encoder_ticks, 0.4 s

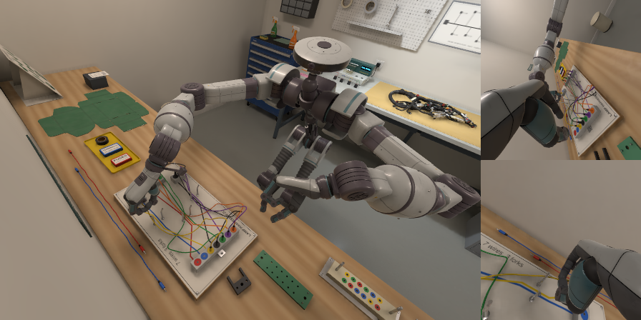R joints 118 29 -82 74 -125 68 -130, 983 -110 77, 4 0 -100, 100 -1 4, 0, tips 24 49 133, 28 63 135, 9 54 81. L joints 115 69 -68 110 108 -51 -63, 752 253 225, 60 -10 -79, 0 99 -13, 10, tips 22 -36 153, 23 -79 155, 9 -54 93. Torso joints 353. Base. Camera 1136 402 777, -59 -45 -67, -68 73 11
3388,2380,1117,2894,629,2817,567,0,24,49,133,28,63,135,9,54,81,3358,2829,1276,3298,3271,1470,1328,10,22,-36,153,23,-79,155,9,-54,93,353,0,0,2048

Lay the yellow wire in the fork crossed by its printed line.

3393,2387,1117,2929,625,2836,590,0,28,70,120,33,43,121,9,56,79,3358,2829,1276,3299,3271,1470,1329,10,22,-36,153,23,-79,155,9,-54,93,353,0,0,2048
